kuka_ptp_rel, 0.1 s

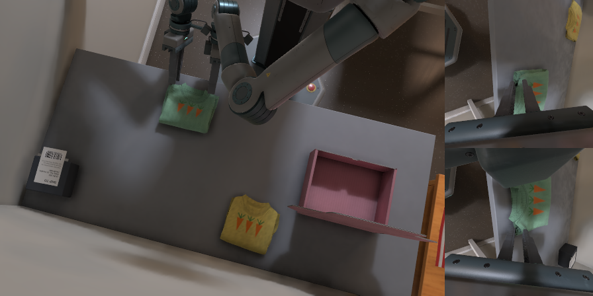R joints -5 56 -56 137 -14 -62 -16, 373 -235 38, 65 18 -74, 75 2 66, 19. L joints 61 -20 -130 106 -142 112 -104, 338 -107 37, 65 18 -74, 66 37 66, 18. Torso joints 840. Base. Camera 692 144 1245, -16 -9 -98, -51 86 0

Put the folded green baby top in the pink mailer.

R: PTP_REL {A1 -0.43, A2 0.23, A3 0.03, A4 0.23, A5 -0.39, A6 0.03, A7 0.24}
L: PTP_REL {A1 -0.65, A2 0.15, A3 0.32, A4 0.00, A5 -0.56, A6 0.63, A7 -0.44}
